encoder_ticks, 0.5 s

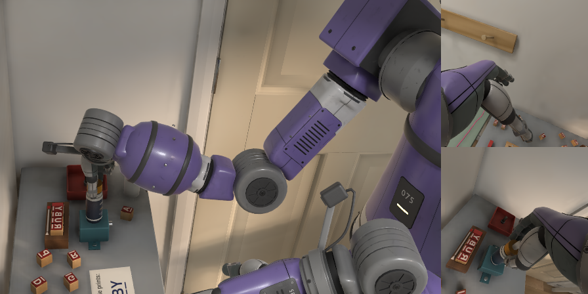R joints 37 0 24 83 -51 -104 75, 409 -422 133, -1 0 -100, -39 -92 0, 34, tips 15 23 124, 23 71 125, 7 72 125, -10 40 63. L joints 27 14 -12 134 25 -87 65, 442 58 356, 26 -71 -65, -95 -31 -5, 96, tips 15 12 123, 21 -106 124, 4 -106 125, -13 -107 122. Torso joints 541. Base. Camera 696 442 884, -45 -69 -57, -88 46 14
2467,2046,2324,2990,1464,859,2907,34,15,23,124,23,71,125,7,72,125,-10,40,63,2357,2205,1915,3570,2331,1056,2788,96,15,12,123,21,-106,124,4,-106,125,-13,-107,122,541,0,0,2048

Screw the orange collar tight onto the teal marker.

2226,2215,2232,3247,1921,1040,2471,34,15,22,124,23,71,125,7,71,125,-10,40,66,2357,2205,1916,3570,2331,1056,2788,96,15,12,123,21,-106,124,4,-106,125,-13,-107,122,541,0,0,2048
